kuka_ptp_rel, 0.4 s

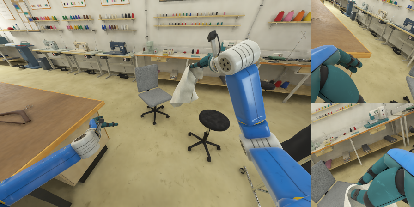R joints 53 36 -4 116 25 -97 100, 649 -185 1252, 65 59 -48, 67 -74 0, 0, tips 17 41 123, 17 56 125, 6 45 63. L joints 11 61 -27 133 -3 -75 143, 561 272 969, 78 -38 -50, -44 -90 0, 96, tips 15 12 123, 21 -106 124, 4 -106 125. Torso joints 597. Base. Head 0 36. Camera 140 0 1403, 81 0 -59, 0 -100 0

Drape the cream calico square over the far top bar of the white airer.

R: PTP_REL {A1 -0.08, A2 0.06, A3 0.14, A4 0.11, A5 0.09, A6 -0.03, A7 -0.02}
L: PTP_REL {A1 0.03, A2 -0.03, A3 -0.04, A4 0.13, A5 -0.06, A6 -0.16, A7 -0.03}
SET_base({forward 119.2, left -18.7, turn_left 3.93})
